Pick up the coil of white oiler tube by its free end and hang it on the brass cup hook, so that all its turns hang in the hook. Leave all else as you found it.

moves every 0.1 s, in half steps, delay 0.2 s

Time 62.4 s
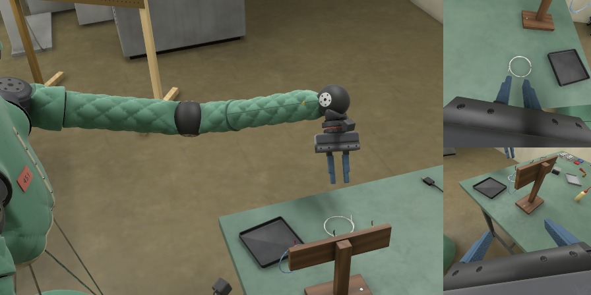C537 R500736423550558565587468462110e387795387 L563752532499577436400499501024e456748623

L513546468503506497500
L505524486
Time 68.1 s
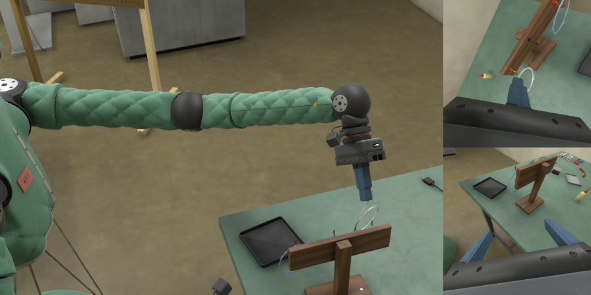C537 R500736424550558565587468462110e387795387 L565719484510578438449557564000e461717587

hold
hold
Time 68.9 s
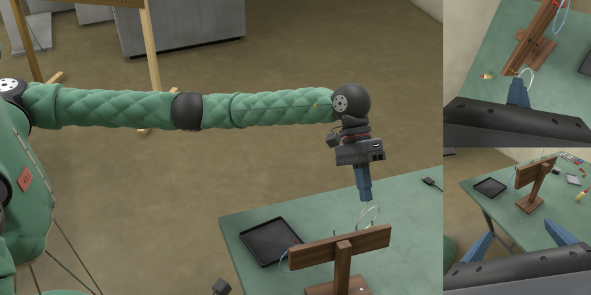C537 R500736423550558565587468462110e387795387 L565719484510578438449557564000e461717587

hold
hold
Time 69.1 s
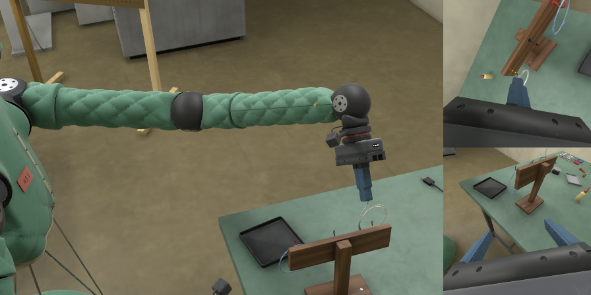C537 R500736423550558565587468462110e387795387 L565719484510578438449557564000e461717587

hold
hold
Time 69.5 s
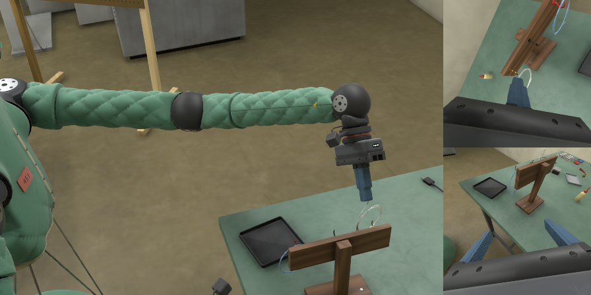C537 R500736423550558565587468462110e387795387 L565719484510578438449557564000e461717587

L496496496500502500500
L495498487500504500500
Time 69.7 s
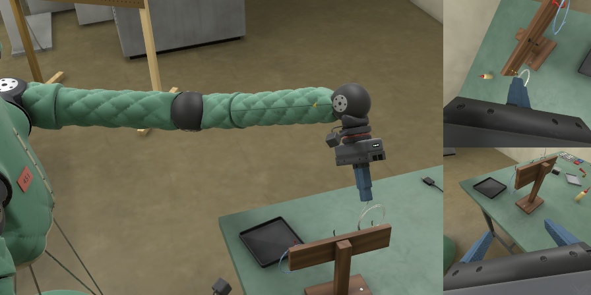C537 R500736424550558565587468462110e387795387 L565719484510578438449557564000e461717587

L495498476500506500500
L496498472500508500500
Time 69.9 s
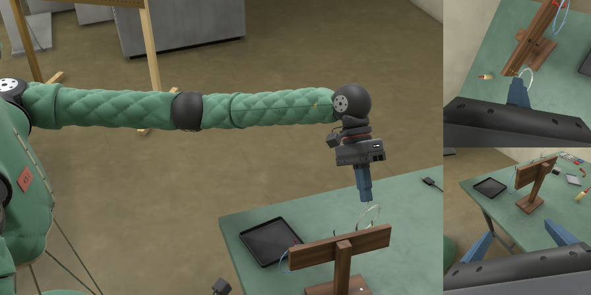C537 R500736424550558565587468462110e387795387 L565719482508578438450557565000e461716585

L495502473499510499500
L493508475499508499500
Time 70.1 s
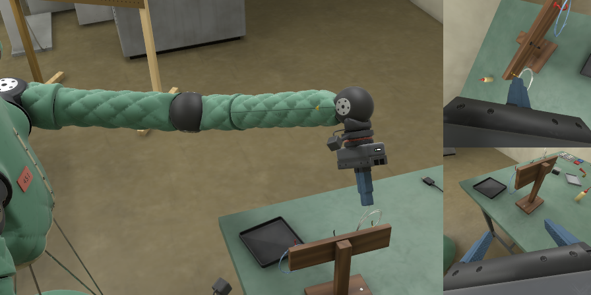C537 R500736424550558565587468462110e387795387 L565719479506578438452557567000e460714581

L495518487500504500500
L494524497
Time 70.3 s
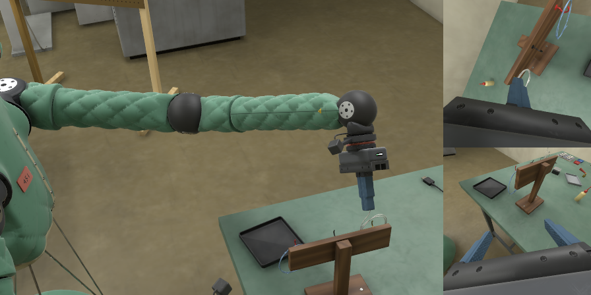C537 R500736424550558565587468462110e387795387 L565720476505578438454557568000e460713577

L496524504
L496514504
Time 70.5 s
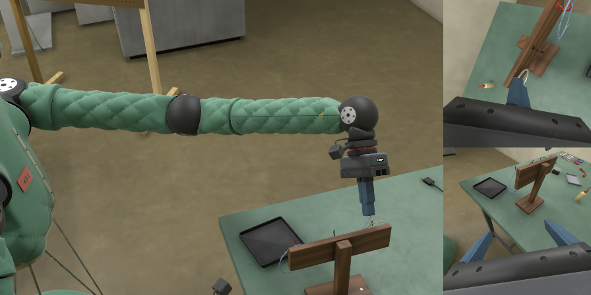C537 R500736424550558565587468462110e387795387 L564723475504578438455557569000e459714577

L494504503
hold
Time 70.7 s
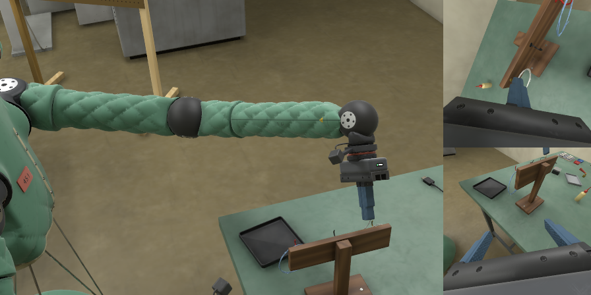C537 R500736424550558565587468462110e387795387 L565726476504578438455557569000e460716578

hold
hold
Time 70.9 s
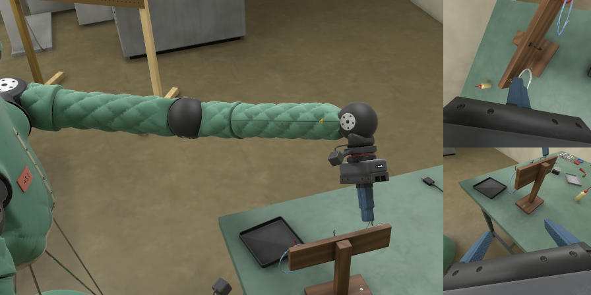C537 R500736423550558565587468462110e387795387 L564726476504578438455557569000e460717578

hold
hold
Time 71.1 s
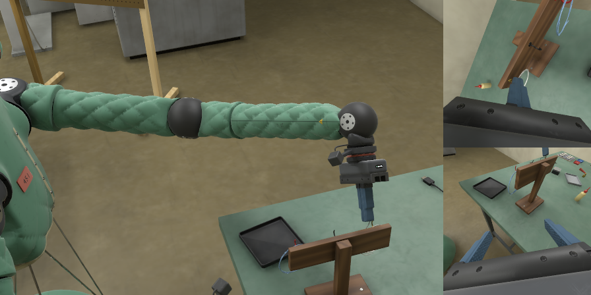C537 R500736423550558565587468462110e387795387 L564726476504578438455557569000e460716578

hold
hold
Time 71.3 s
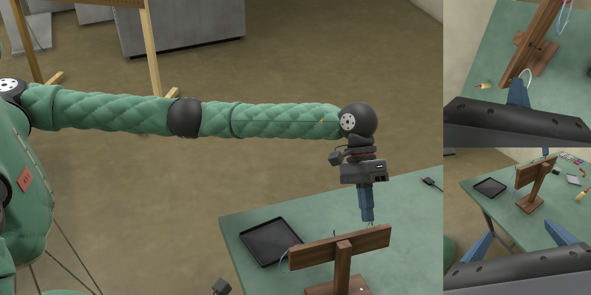C537 R500736424550558565587468462110e387795387 L564726476504578438455557569000e460716578

L496496502500500500510
hold
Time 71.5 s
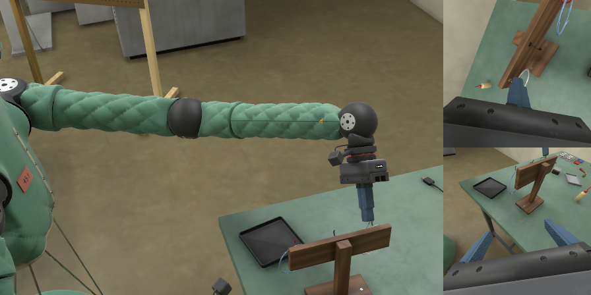C537 R500736424550558565587468462110e387795387 L564726476504578438455557569000e460716578

hold
hold
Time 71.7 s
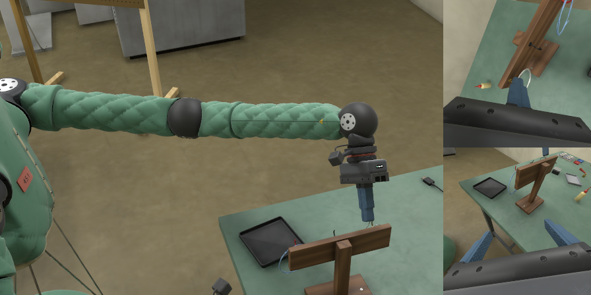C537 R500736424550558565587468462110e387795387 L565726476504578438455557569010e460716577

hold
L496488504
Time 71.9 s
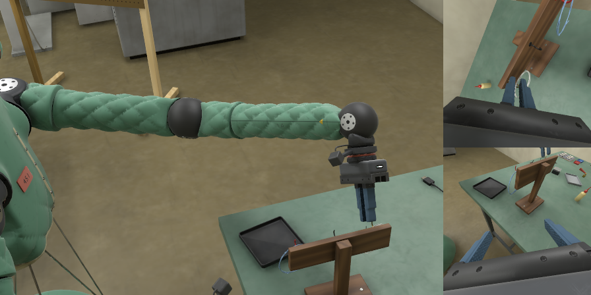C537 R500736424550558565587468462110e387795387 L565726476504578438455557569010e460716577

L494474503499500499512
L493458513
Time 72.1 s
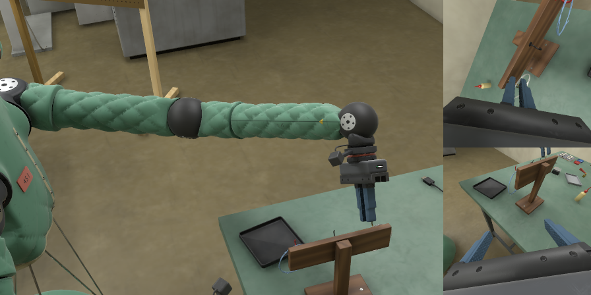C537 R500736424550558565587468462110e387795387 L565726476504578438455557569010e460716577

L491444527500500500522
L491436546
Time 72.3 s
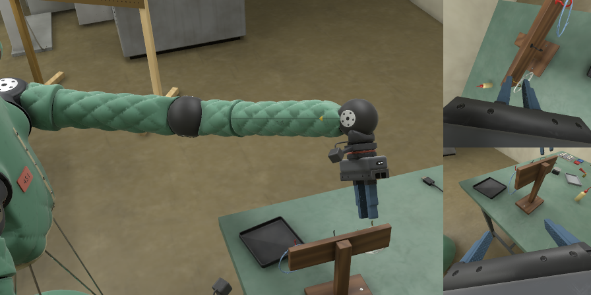C537 R500736424550558565587468462110e387795387 L564722476504578437455557568022e460714578

L488432560500500500520e505476515
L487436564
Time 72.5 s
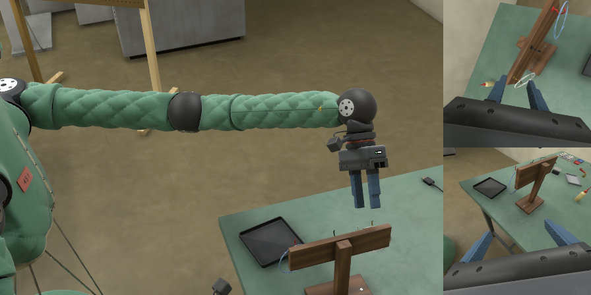C537 R500736424550558565587468462110e387795387 L564713482504578438455557569054e460712582

L488440560500500500507
L489452547
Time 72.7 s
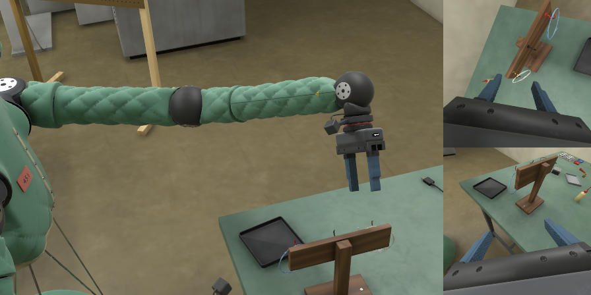C537 R500736424550558565587468462110e387795387 L562707489504578438455557569070e461711587

L492464533
L492480517
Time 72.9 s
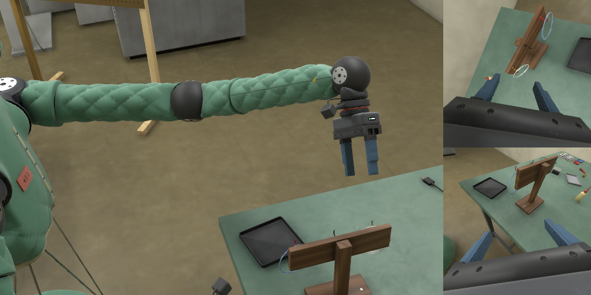C537 R500736424550558565587468462110e386795387 L562703493505578438455557569070e462710591

hold
hold
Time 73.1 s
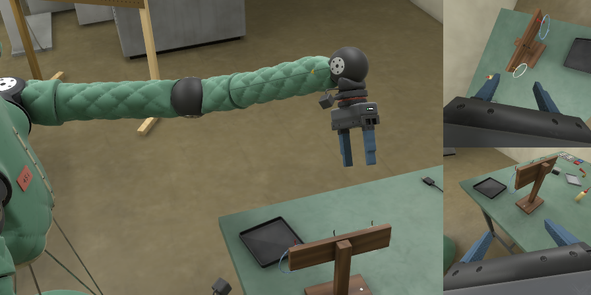C537 R500736424550558565587468462110e386795387 L561701495504578438455557569070e462709593

hold
L496496504
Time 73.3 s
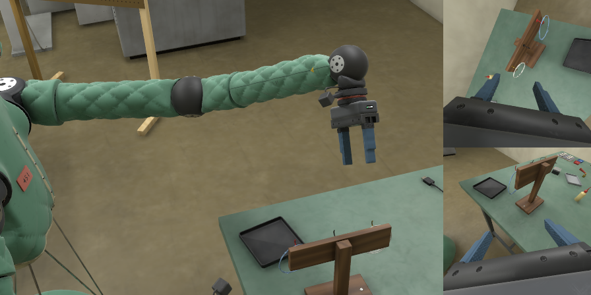C537 R500736424550558565587468462110e387795387 L562701495504578438455557569070e462709593

hold
hold
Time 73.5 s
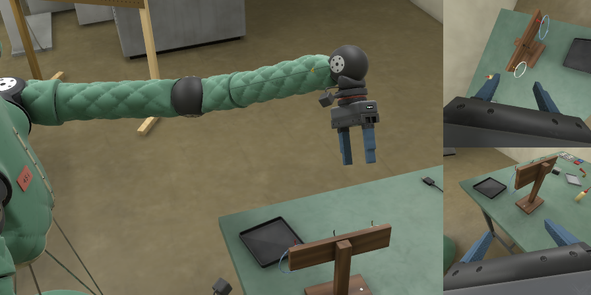C537 R500736424550558565587468462110e387795387 L562701495504578438455557569070e462709593

L497498503
hold
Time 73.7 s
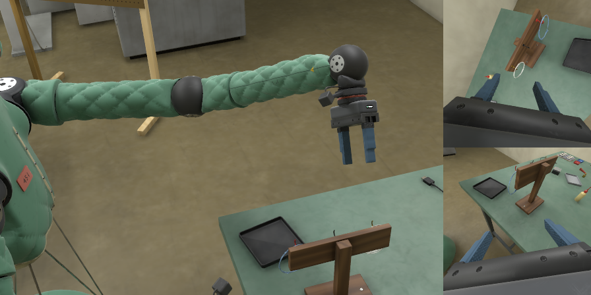C537 R500736424550558565587468462110e387795387 L562701495504578438455557569070e462709593

L494496503
hold
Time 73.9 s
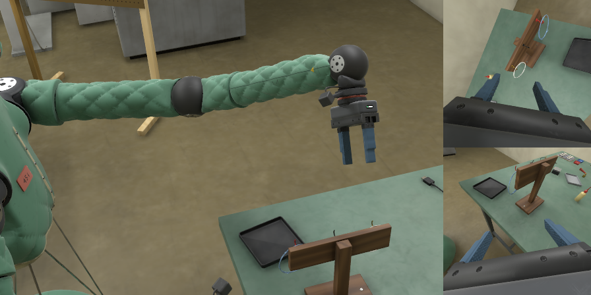C537 R500736424550558565587468462110e386795387 L562701495504578438455557569070e462709593

hold
hold
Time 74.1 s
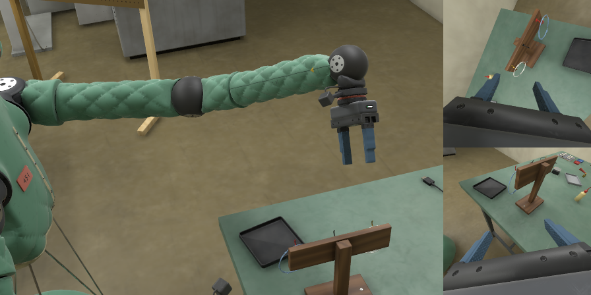C537 R500736424550558565587468462110e386795387 L561701495504578438455557569070e462709594

hold
hold
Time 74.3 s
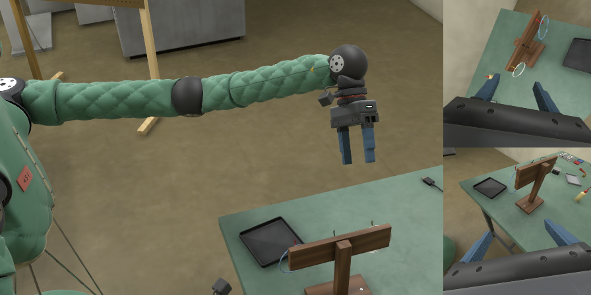C537 R500736424550558565587468462110e386795387 L561701495504578438455557569070e462709594

hold
hold
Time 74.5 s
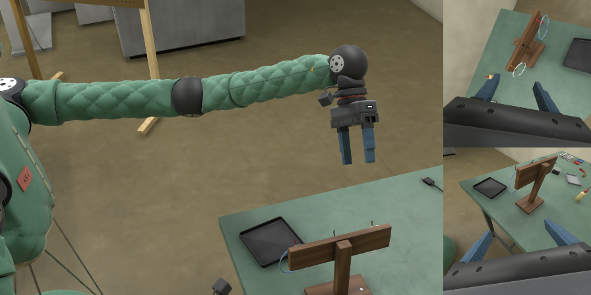C537 R500736424550558565587468462110e386795387 L561701495504578438455557569070e462709593

hold
hold
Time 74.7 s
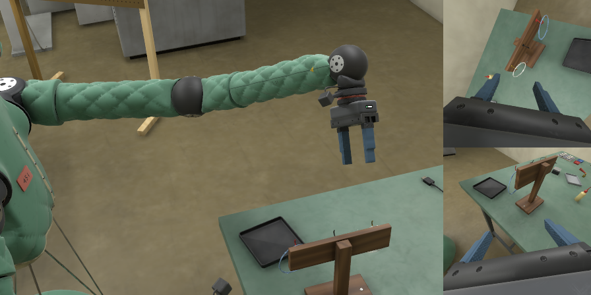C537 R500736424550558565587468462110e386795387 L561701495504578438455557569070e462709593

hold
hold
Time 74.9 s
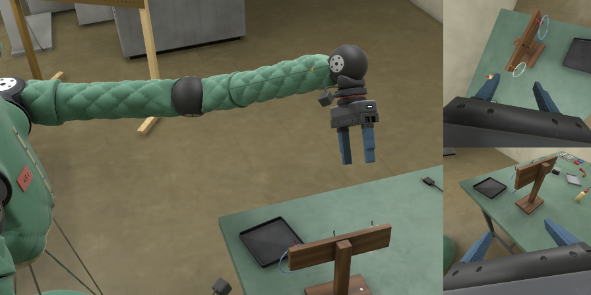C537 R500736424550558565587468462110e386795387 L561701495504578438455557569070e462709593

hold
hold
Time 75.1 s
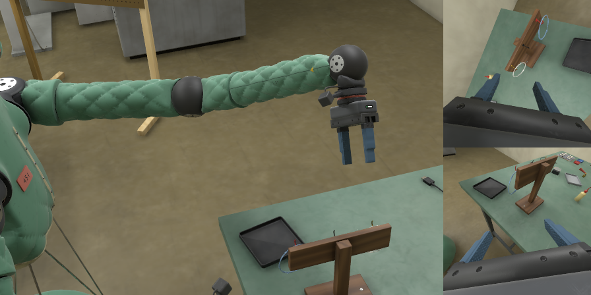C537 R500736424550558565587468462110e386795387 L561701495504578438455557569070e462709593

done
